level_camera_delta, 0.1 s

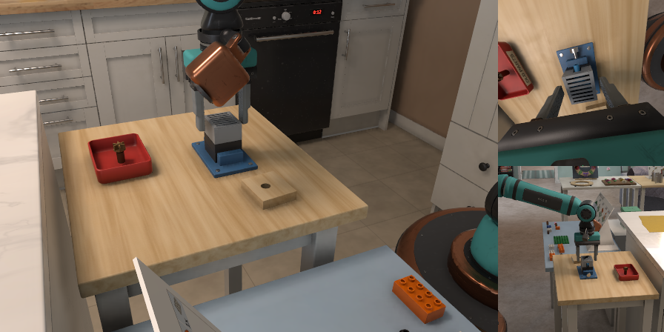R -45 303 701, 0 100 0, 92 0 40, 68. Camera 378, 0 49 87, 100 -1 0

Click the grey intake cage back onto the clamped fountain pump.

R500452500
